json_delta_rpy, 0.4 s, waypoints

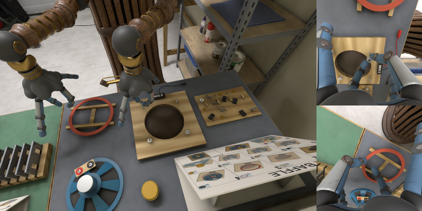R 350 -425 94, 0 0 -100, 50 86 0, 24, tips 0 -22 179, 146 0 158, 0 22 178, -146 0 158. L 472 -115 90, 0 0 -100, -82 -57 0, 14, tips 0 17 178, 129 0 170, 0 -17 178, -130 0 170. Base. Camera 860 -173 621, -53 18 -83, 39 92 -4

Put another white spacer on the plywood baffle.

{"right": {"position": {"x": 0.0, "y": 0.1, "z": 0.0}, "index": {"index_x": 0.1, "index_y": 0.0, "index_z": -0.1}, "middle": {"middle_x": 0.0, "middle_y": 0.3, "middle_z": 0.2}, "ring": {"ring_x": -0.1, "ring_y": 0.0, "ring_z": -0.1}}, "left": {"position": {"x": -0.8, "y": 0.6, "z": -9.9}, "grip": 0.00, "thumb": {"thumb_x": 0.0, "thumb_y": -2.4, "thumb_z": -1.1}, "index": {"index_x": 0.2, "index_y": 0.0, "index_z": -0.1}, "middle": {"middle_x": 0.5, "middle_y": 3.0, "middle_z": -1.3}, "ring": {"ring_x": -0.2, "ring_y": 0.0, "ring_z": -0.1}}, "base": {"forward": 0.1, "left": 0.1, "turn_left": 0.0}}
